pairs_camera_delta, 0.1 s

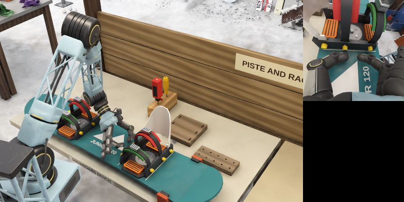R -118 202 1717, 56 82 -11, -66 36 -66, 22, tips 0 -25 158, 30 123 158, 0 21 159, -30 122 160. Base. Camera 1239, -6 -81 -58

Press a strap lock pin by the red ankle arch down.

position x=+3 y=+5 z=+2 grip=-1 thumb thumb_x=+0 thumb_y=+2 thumb_z=+0 index index_x=+0 index_y=+1 index_z=-1 middle middle_x=+0 middle_y=+1 middle_z=+0 ring ring_x=+0 ring_y=+3 ring_z=-3 | base forward=+0 left=+0 turn_left=+0.0
